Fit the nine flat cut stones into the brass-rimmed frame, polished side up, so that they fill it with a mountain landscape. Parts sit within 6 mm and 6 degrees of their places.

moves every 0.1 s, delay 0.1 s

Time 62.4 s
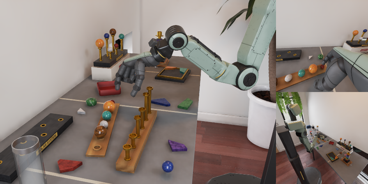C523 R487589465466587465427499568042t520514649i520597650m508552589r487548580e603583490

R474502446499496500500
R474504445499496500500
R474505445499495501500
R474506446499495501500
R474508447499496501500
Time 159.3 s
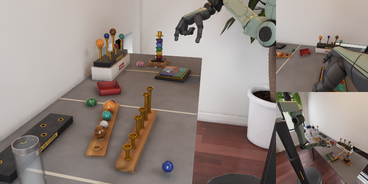C523 R558557553477588458412500548057t519504649i520608650m508552590r486549579e630541492

hold
hold
hold
hold
hold
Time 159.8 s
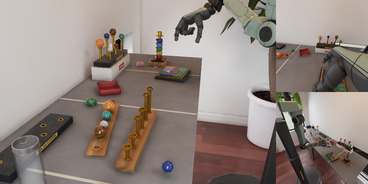C523 R558557553477588458413500549057t519504649i520608650m508552590r486549579e630541492

hold
hold
hold
hold
hold
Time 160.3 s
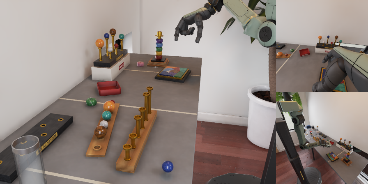C523 R558557553477588458413500549057t519504649i520608650m508552590r486549579e630541492

done
